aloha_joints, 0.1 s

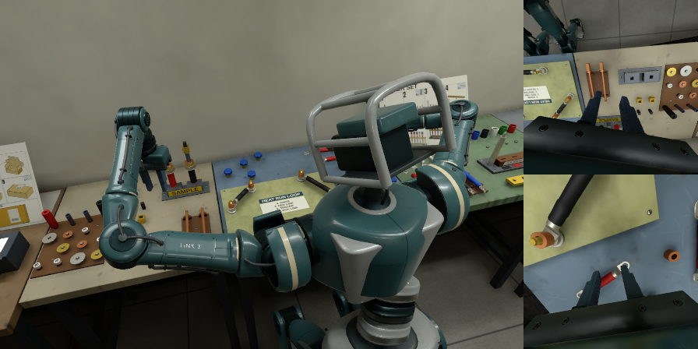R joints 118 52 -121 116 -78 76 -18, 406 -227 56, 1 0 -100, 97 -24 1, 36. L joints 153 72 -124 92 109 -116 -7, 371 449 267, 0 -1 -100, 43 90 -1, 33. Torso joints 270. Base. Camera -374 378 822, 75 -24 -62, -35 -94 -6
[2.666, 1.251, -2.170, 1.601, 1.910, -2.016, -0.119, 0.30, 2.066, 0.914, -2.107, 2.032, -1.367, 1.325, -0.318, 0.32, 0.270, 0.000, 0.000, 0.000]

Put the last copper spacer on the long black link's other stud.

[2.665, 1.249, -2.170, 1.600, 1.909, -2.017, -0.119, 0.30, 2.066, 0.915, -2.107, 2.033, -1.369, 1.325, -0.318, 0.32, 0.270, -0.001, -0.015, 0.097]
